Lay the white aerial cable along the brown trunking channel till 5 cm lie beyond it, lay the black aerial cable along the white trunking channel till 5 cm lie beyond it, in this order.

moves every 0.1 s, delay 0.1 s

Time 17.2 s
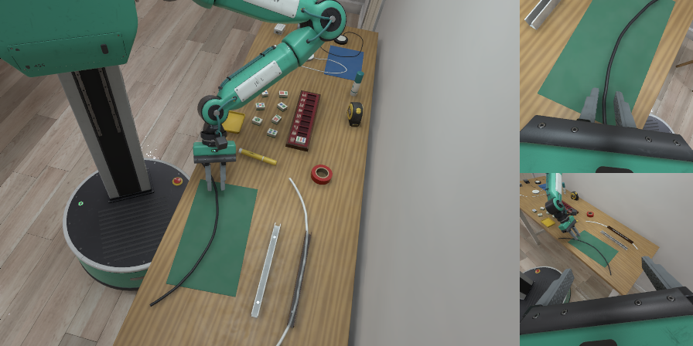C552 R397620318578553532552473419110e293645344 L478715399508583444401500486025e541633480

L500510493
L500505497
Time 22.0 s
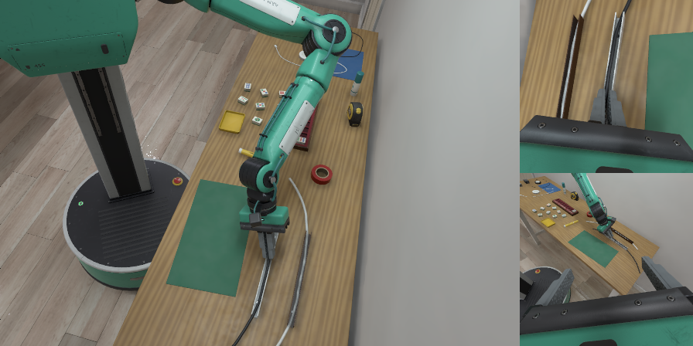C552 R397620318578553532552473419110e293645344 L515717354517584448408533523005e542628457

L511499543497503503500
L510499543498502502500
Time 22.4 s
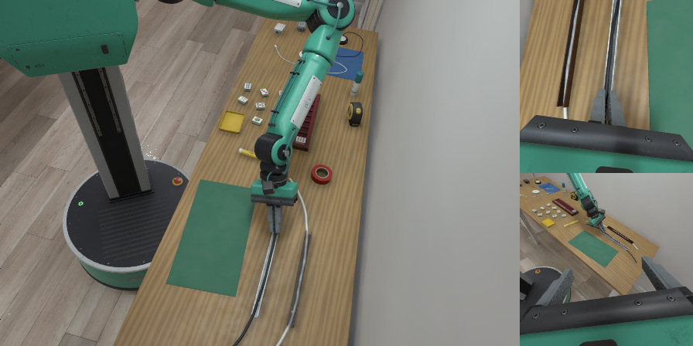C552 R397620318578553532552473419110e293645344 L520716372511582444408530526005e544623477

L506505524499501503500
L504508518
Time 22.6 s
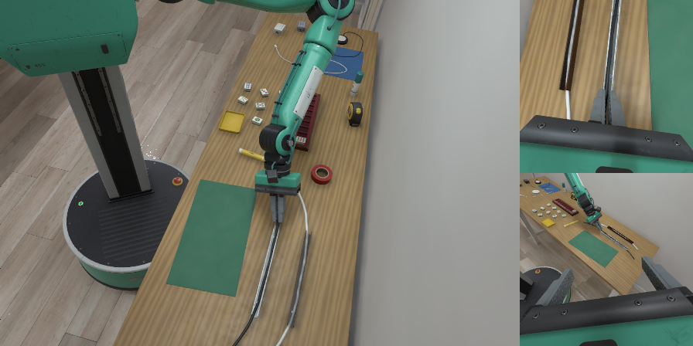C552 R397620318578553532552473419110e293645344 L521717377510582443408529526005e544620483

L502507511500500502500
L501504506
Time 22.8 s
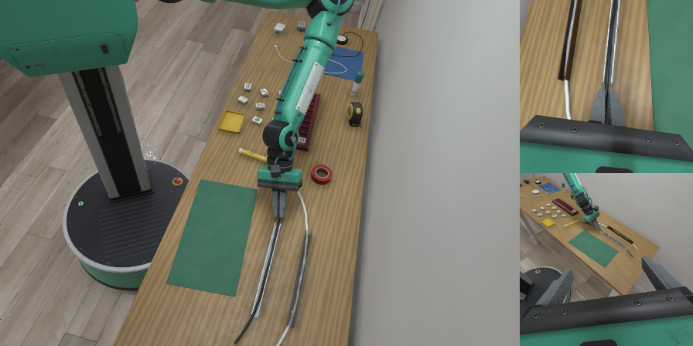C552 R397620318578553532552473419110e293645344 L522719383507581442407527526005e544620486

L500502503
hold
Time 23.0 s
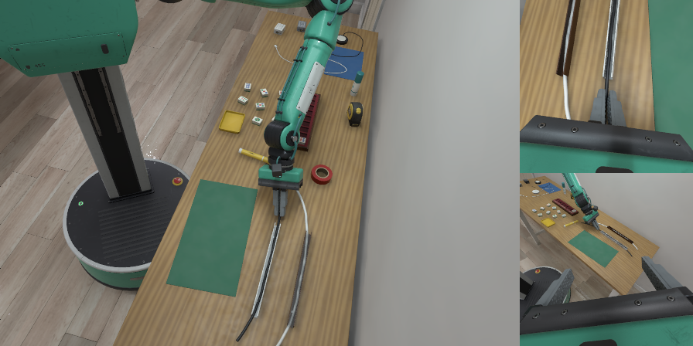C552 R397620318578553532552473419110e293645344 L522720384506581442407526526005e544619487

L499499501499501500500
hold
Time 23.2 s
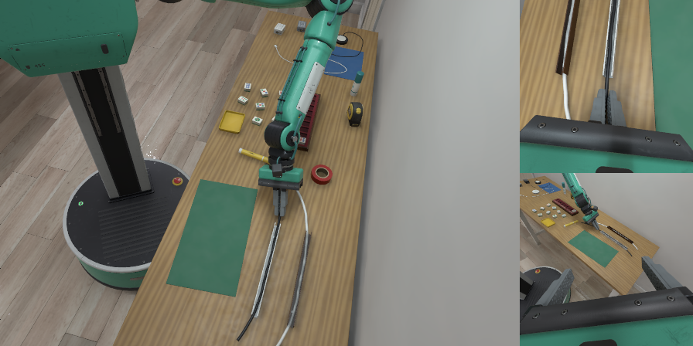C552 R397620318578553532552473419110e293645344 L523720384506581442407526526005e544619487

L499499500500500500500
L499499500
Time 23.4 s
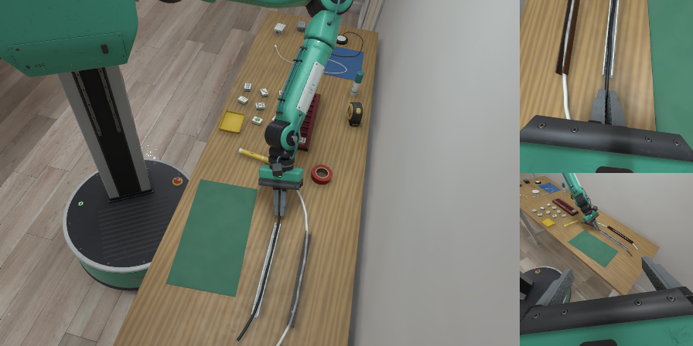C552 R397620318578553532552473419110e293645344 L523720384506581442407526527005e544619487

hold
hold
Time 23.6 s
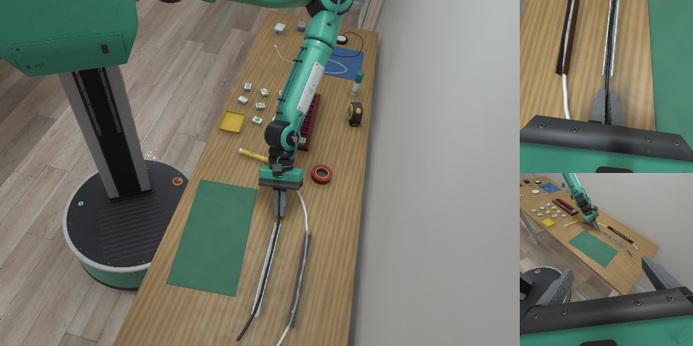C552 R397620318578553532552473419110e293645344 L522720384506581442407526527005e544620487

L499499502
L500499504
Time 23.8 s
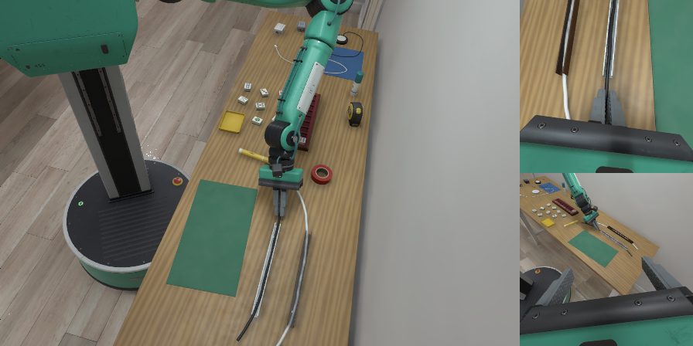C552 R397620318578553532552473419110e293645344 L523720384506581442407526527005e544619487

hold
L499499502500500500515
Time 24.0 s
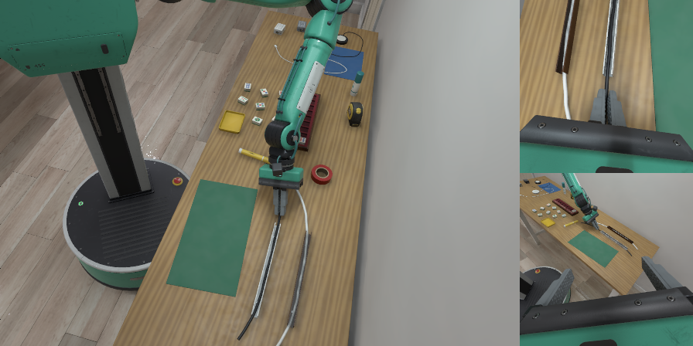C552 R397620318578553532552473419110e293645344 L523720385506581442407526527005e544619487

L498498501
L497496501500500500527
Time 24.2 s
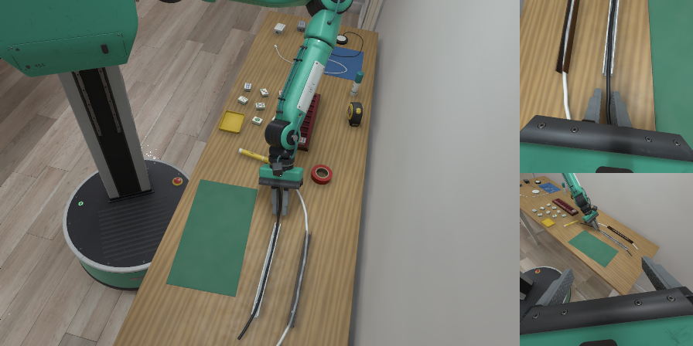C552 R397620318578553532552473419110e293645344 L523720385506581442407526527020e544619487

L496495501
L496496502
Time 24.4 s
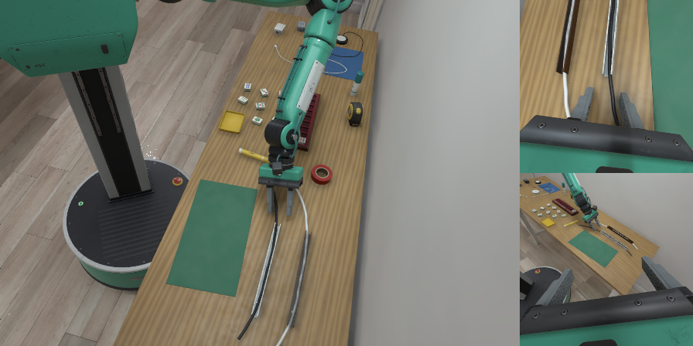C552 R397620318578553532552473419110e293645344 L522719385506581442407526527043e544619488

L498497501
hold
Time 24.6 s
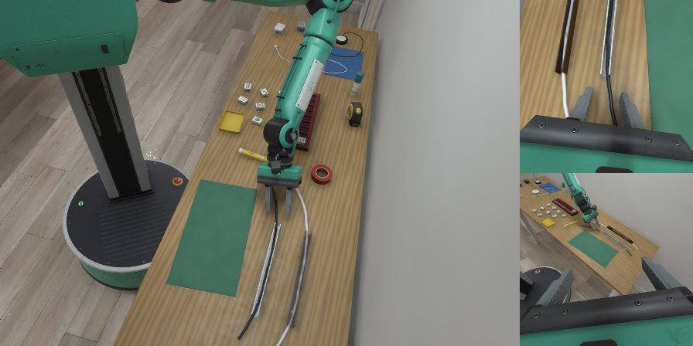C552 R397620318578553532552473419110e293645344 L521719385506581442407526527043e544619488

hold
hold
L499492503500499499500
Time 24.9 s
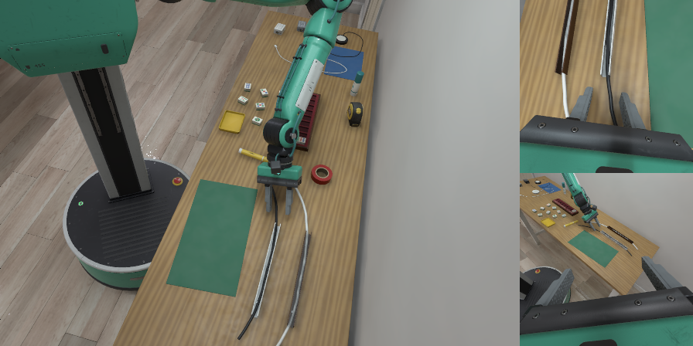C552 R397620318578553532552473419110e293645344 L521719385506581442407526527043e544619488

L498482506500499497500
L495471510501498496500
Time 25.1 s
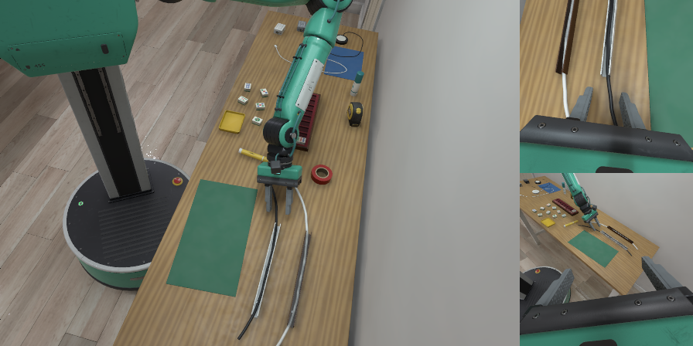C552 R397620318578553532552473419110e293645344 L521719385506581442407526527043e543618488

L491463513502497495500
L486460514502497495500
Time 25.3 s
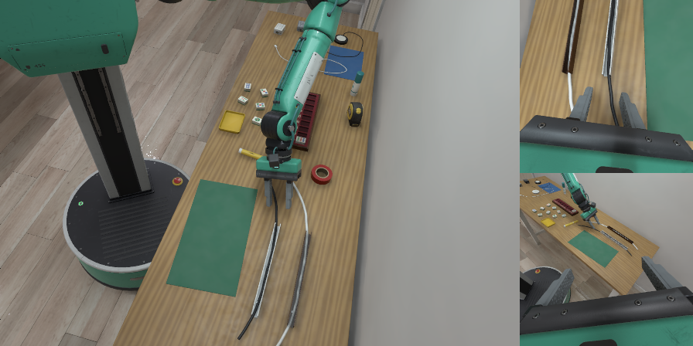C552 R397620318578553532552473419110e293645344 L521714387509581442408528526043e543616492

L482462514502497495500
L478465514502497495500
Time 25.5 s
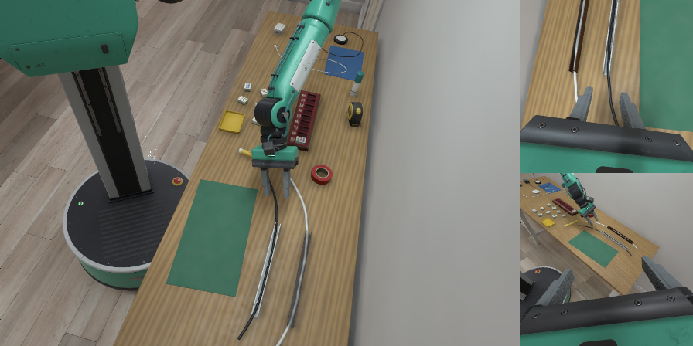C552 R397620318578553532552473419110e293645344 L518703390514582444408532523043e543612495

L477468514502498495500
L480476511501498497500
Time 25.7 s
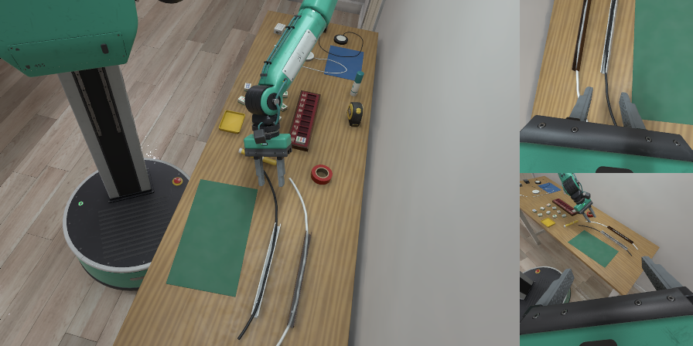C552 R397620318578553532552473419110e293645344 L513696393518582446409535522043e542611497

L486485507501499498500
L493492504
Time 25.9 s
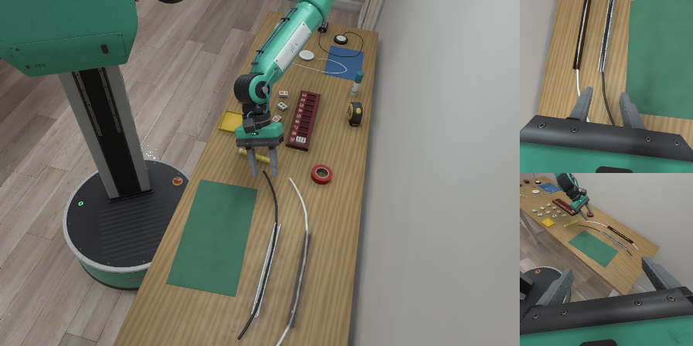C552 R397620318578553532552473419110e293645344 L509690396521582447409537521043e542610498

hold
hold
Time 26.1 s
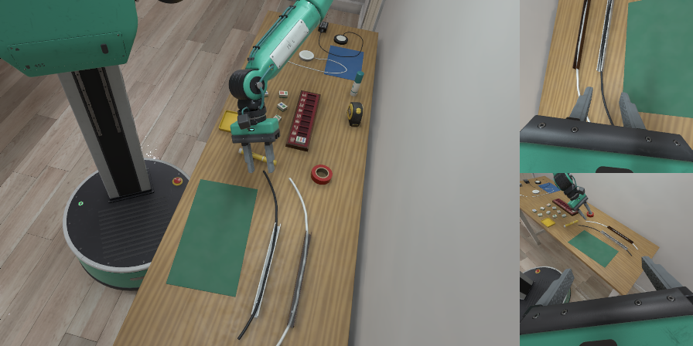C552 R397620318578553532552473419110e293645344 L507689396522582448410538521043e542610498

hold
hold
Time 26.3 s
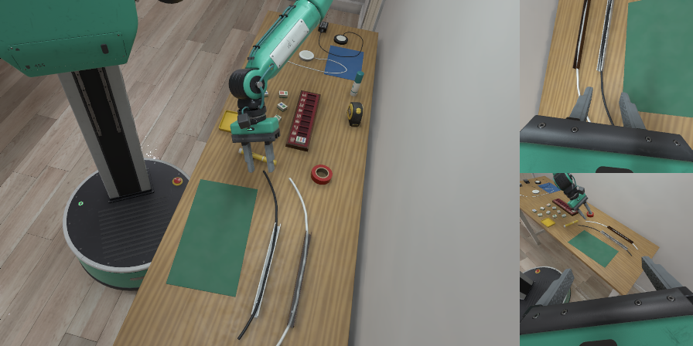C552 R397620318578553532552473419110e293645344 L507689397522582448410538521043e542610498

hold
hold
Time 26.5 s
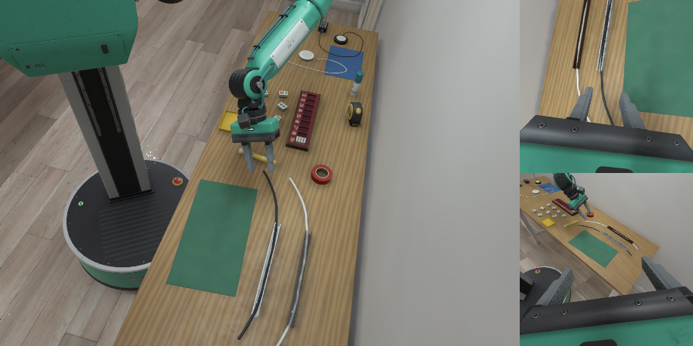C552 R397620318578553532552473419110e293645344 L507689397522583448410538521043e542610498

hold
hold
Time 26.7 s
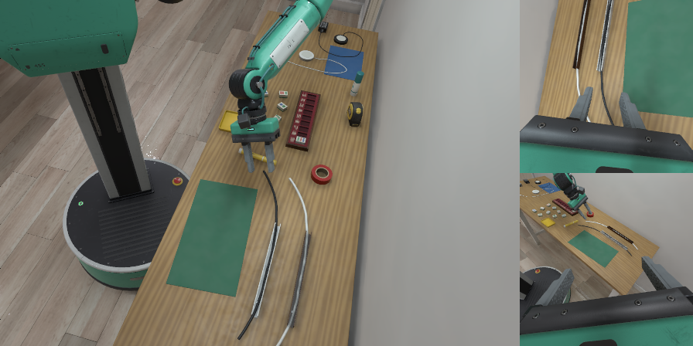C552 R397620318578553532552473419110e293645344 L507689397522583448410537521043e542610498

hold
hold
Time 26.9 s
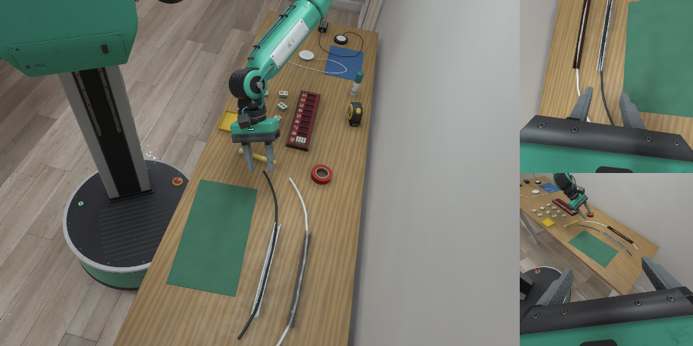C552 R397620318578553532552473419110e293645344 L507689397522583448410537521043e542610498

done
